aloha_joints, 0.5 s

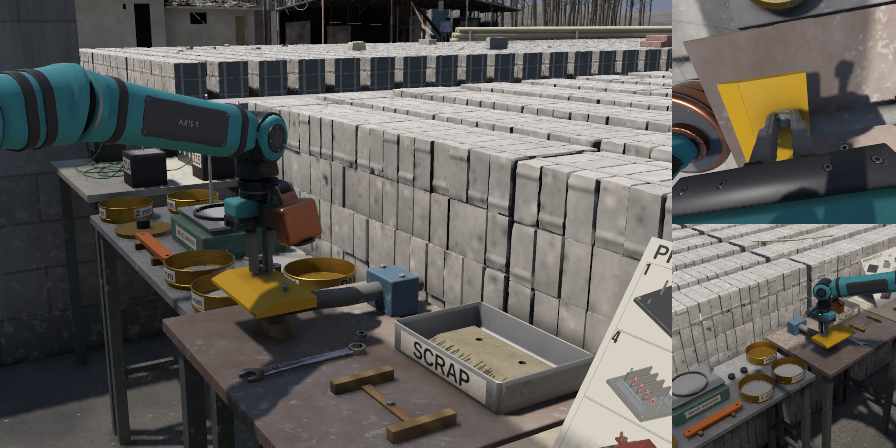R joints -32 11 92 0 77 113, 660 368 109, 0 0 -100, 99 15 0, 16. Camera 252 -833 511, 40 88 -25, 91 -42 -1
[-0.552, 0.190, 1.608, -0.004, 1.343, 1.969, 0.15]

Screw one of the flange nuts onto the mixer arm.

[-0.551, 0.187, 1.611, -0.001, 1.336, 1.996, 0.32]
